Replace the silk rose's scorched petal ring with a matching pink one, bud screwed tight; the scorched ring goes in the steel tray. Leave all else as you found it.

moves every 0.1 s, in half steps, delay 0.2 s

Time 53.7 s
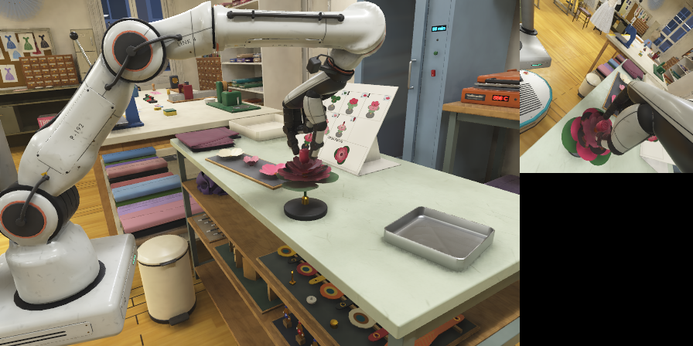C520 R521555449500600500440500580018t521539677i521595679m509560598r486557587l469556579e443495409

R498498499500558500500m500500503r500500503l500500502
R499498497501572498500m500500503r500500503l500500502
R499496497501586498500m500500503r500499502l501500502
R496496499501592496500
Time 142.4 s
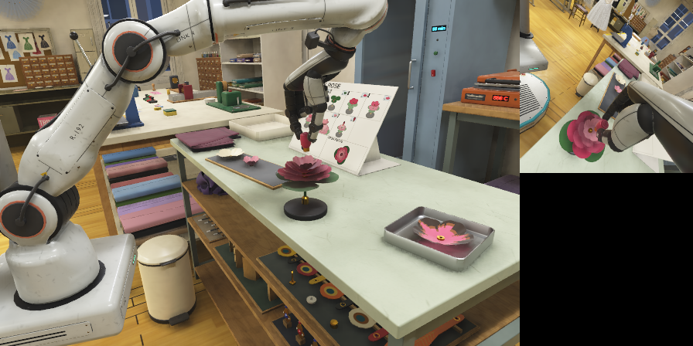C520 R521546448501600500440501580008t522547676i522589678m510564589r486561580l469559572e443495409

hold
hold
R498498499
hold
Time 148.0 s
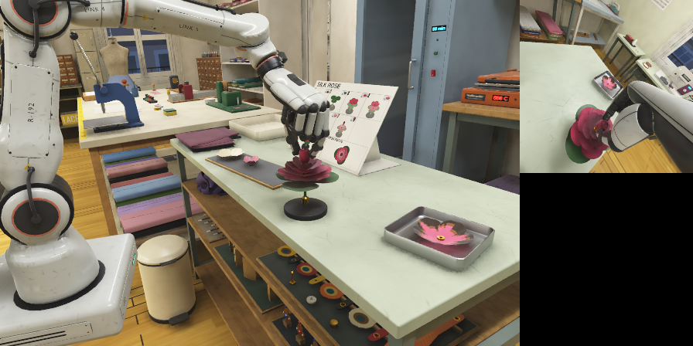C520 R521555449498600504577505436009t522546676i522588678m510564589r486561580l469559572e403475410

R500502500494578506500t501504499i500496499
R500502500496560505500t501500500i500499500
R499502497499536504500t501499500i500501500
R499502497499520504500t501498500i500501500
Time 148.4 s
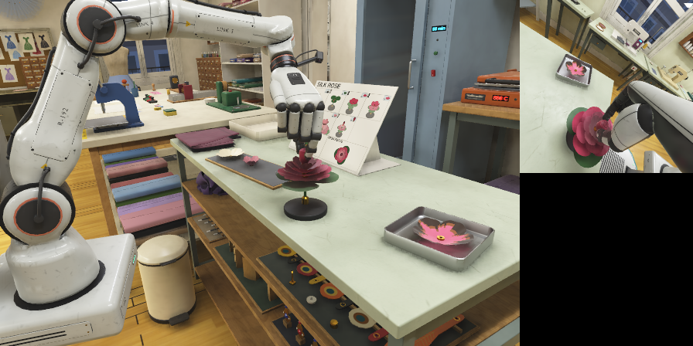C520 R521555449498600503521504402010t521546676i522589678m510564589r486561580l469559572e423485423

R498500499499508504500t501498500i500502500
Rt500498500i500503500
R499498497t500498500
Rt500498500m500499502r500499501l500499501
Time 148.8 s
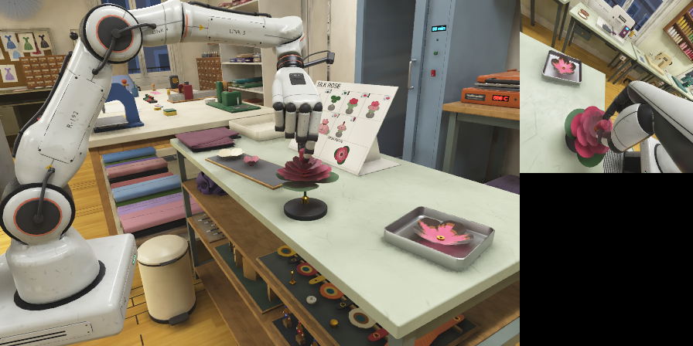C520 R521555449496600503512503401014t522543676i522591678m510564589r486561580l469559572e426487425

Rt500498500m500497505r500499502l501497504
Ri499501500m500496508r500497509l500498504
Rt499498500m499499509r500500506l501498508
Rm499500506r500499504
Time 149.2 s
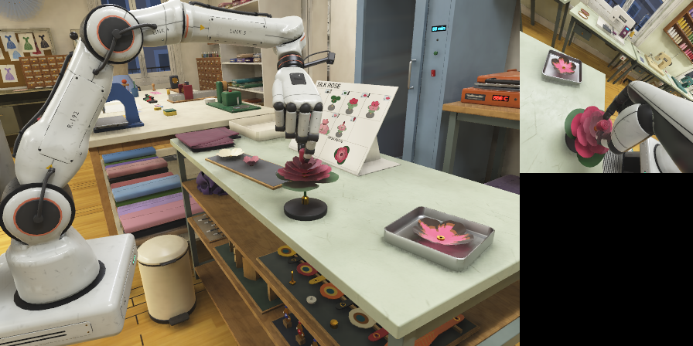C520 R521555449496600503512503401015t522541676i522593678m510562593r486559582l469557575e426487425

Rm499499505r500500503l500500504
R497498495m500500503l501500503
Rm500500503r500500503
R499498497m500501503r500500503
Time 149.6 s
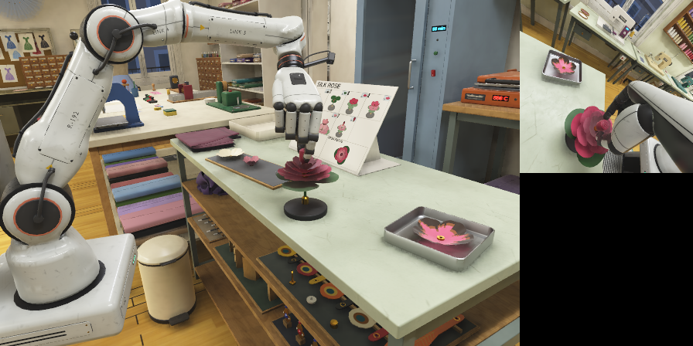C520 R521555449496600503512503401016t521539676i521594678m509560602r486558590l469556582e426487425

R498500499500498500500r500500503l500500501
R498500499501484498500m500501502r500499502
R499498497503464499500m500501502
R499496496503440499500m500501501
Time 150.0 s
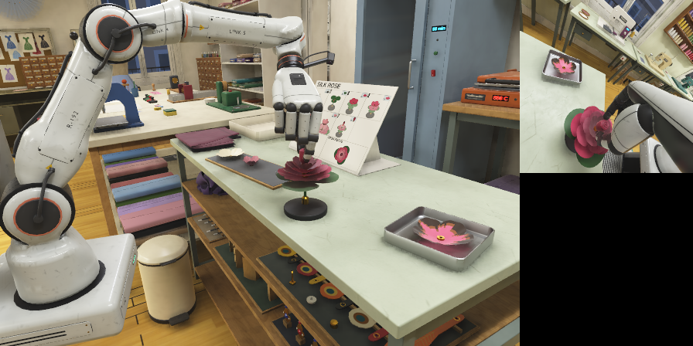C520 R521556449496600503517503402017t521539676i521594678m509561604r486558593l470556584e425486424

R499496497503424497500
R496496499506414496500
R496496499506410494500
R499496497508412494500
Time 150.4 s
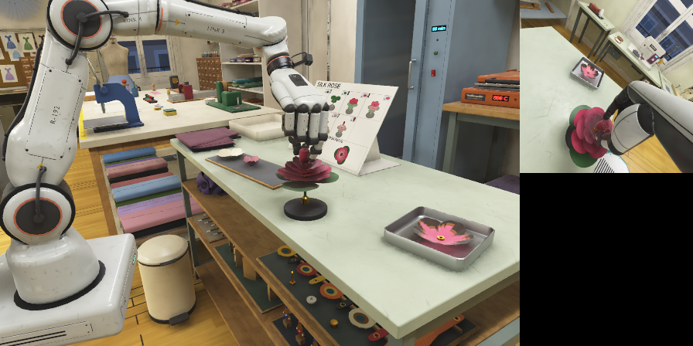C520 R521556449494600502558505419017t521539676i521594678m509561605r486557593l469556584e416480419

R498496499508416494500
R499494497506422494500
R497494497506432494500
R499496497506438496500
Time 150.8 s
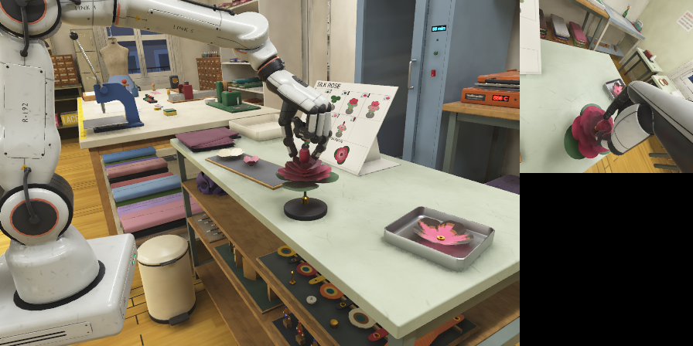C520 R521556449495600502598506479017t521539676i521594678m509561605r486557593l469556584e399474406

R499496497506444496500
R499496497508448496500
R499496497507450498500
R501498498505452497500
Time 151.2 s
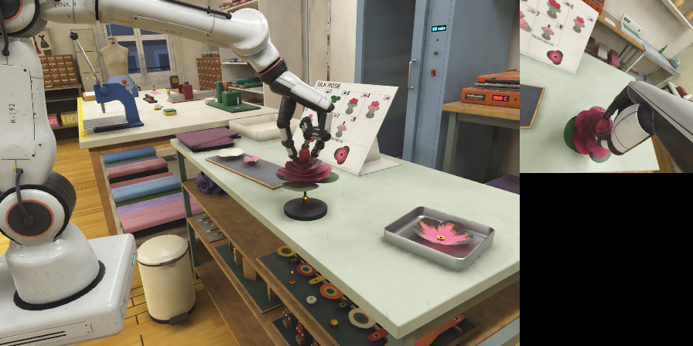C520 R521555449496600502597504523017t521539676i521594678m509561605r486557593l469556584e396474403

R501498498505452497500
R501496498505450497500
R501496498505446497500
R501498498504442499500
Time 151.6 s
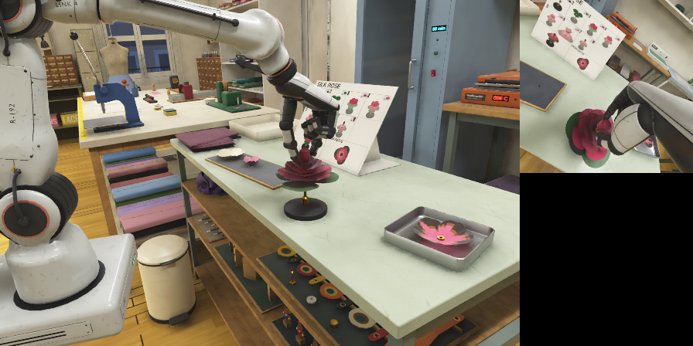C520 R521555449496600502582502558017t521539676i521594678m509561605r486557593l469556584e399474403

R499498497504440499500
R498498499506434500500
R498498499506428500500
R501498498506422500500
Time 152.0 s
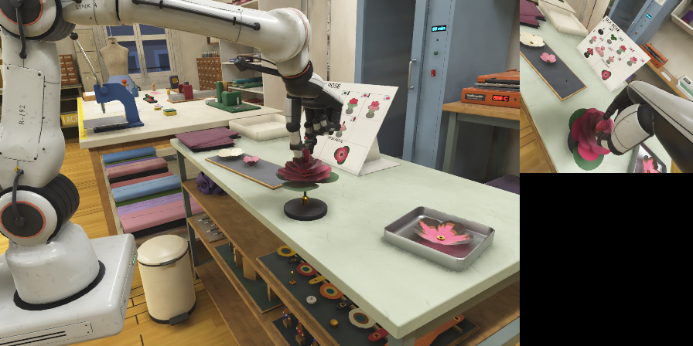C520 R521555449497600502547500588017t521539676i521594678m509561605r486557593l469556584e410477403

R501498498504416499500
R501500498504414501500
R498500499504414501500
R498500499504426501500t500504500i500496500
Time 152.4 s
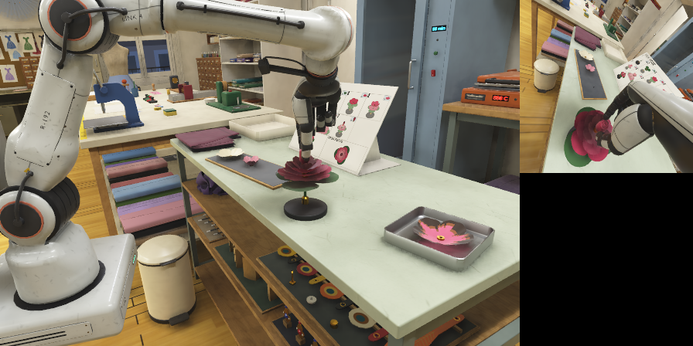C520 R521555449498600503485497599017t521539676i521594678m509561605r486557593l469556584e430485404

R497498501501438503500
R500498500501458504500i500496500
R500500500499476504500t500503500i500495500
Rt500498500
